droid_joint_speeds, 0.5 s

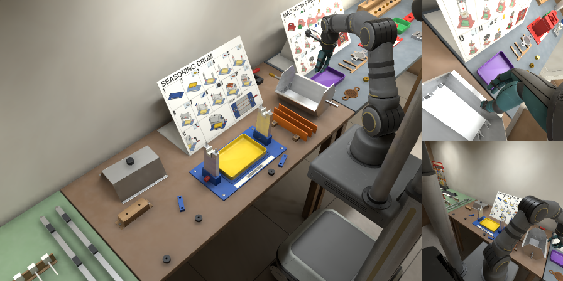R joints 25 25 -7 96 -5 56 57, 436 -219 122, -4 48 -88, 5 -87 -48, 27, tips 13 20 105, 20 59 106, 5 59 106. Torso joints 519. Base. Camera -240 1039 1116, 50 -48 -72, -69 -72 -1

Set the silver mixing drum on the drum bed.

[0.04, 0.09, 0.02, -0.02, 0.07, -0.03, -0.07, 0.67, 0.000, 0.000, 0.000, 0.000, 0.000, 0.000, 0.000, 0.000, 0.000, 0.000, 0.000, 0.000, 0.000]
